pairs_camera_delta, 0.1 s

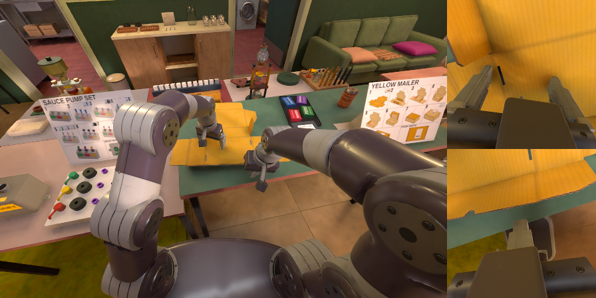R 101 84 586, -12 47 87, 99 9 9, 0. L -48 -26 735, 8 52 85, 93 27 -25, 89. Base. Head 0 49. Camera 557, -1 -65 -76

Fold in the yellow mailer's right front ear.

R: position x=+0 y=+0 z=+1 | L: position x=-1 y=+11 z=+9 rotation rx=-0.8 ry=+0.4 rz=+0.5 grip=+1 | base forward=+0 left=+0 turn_left=+0.0
